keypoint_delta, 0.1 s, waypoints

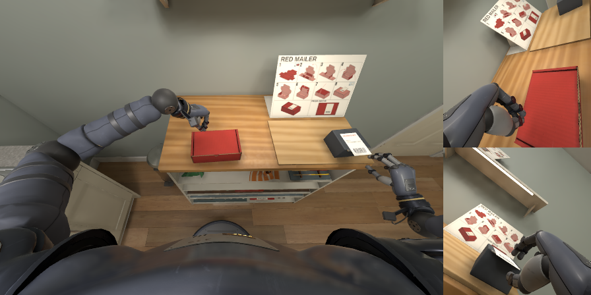R 587 519 264, -8 53 84, -4 -85 53, 31, tips 15 24 124, 24 69 126, 7 70 125, -10 40 66, -22 39 60. L -82 485 411, 0 100 0, -69 0 -72, 0, tips 15 -42 124, 23 -50 125, 6 -50 125, -10 -41 60, -22 -41 54. Base. Head 0 57. Camera 1495, 0 84 54, 100 0 0

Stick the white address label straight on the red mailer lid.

R497509523500489509500495501t500501500i500500500m500500500r500499498l500500500 L500501500500500500500500500t500497499i500501500m500501500r500500499l500500500 B500500500
